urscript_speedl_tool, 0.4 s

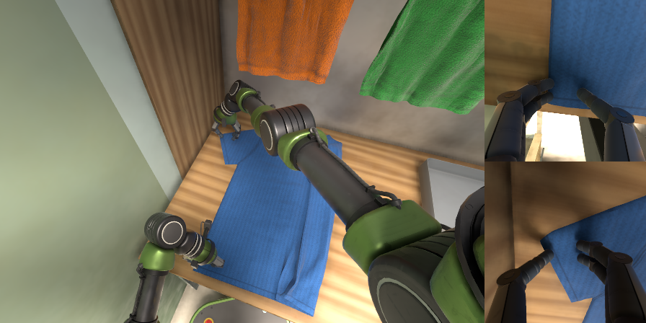R -62 745 668, 3 100 3, 100 -3 -6, 34, tips 0 -26 146, 12 25 147, -12 26 147. L -111 750 166, -1 100 1, 96 2 -28, 35, tips 0 26 145, 12 -25 147, -12 -25 147. Base. Head -12 54. Camera 772, 0 81 58, 100 0 0

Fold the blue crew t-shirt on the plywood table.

speedl(in_tool([-0.004, 0.002, 0.011, 0.00, 0.00, 0.00]), a=5) # right
rq_move(188) # right
set_thumb([0.000, 0.004, -0.001]) # right
set_index([0.000, -0.003, 0.000]) # right
set_middle([0.000, -0.003, 0.000]) # right
speedl(in_tool([-0.001, 0.001, 0.011, 0.00, 0.00, 0.00]), a=5) # left
rq_move(186) # left
set_thumb([0.000, 0.000, 0.000]) # left
set_index([0.000, 0.000, 0.000]) # left
set_middle([0.000, 0.000, 0.000]) # left
set_base([0.000, 0.000, 0.000])
set_head([0.00, 0.00])
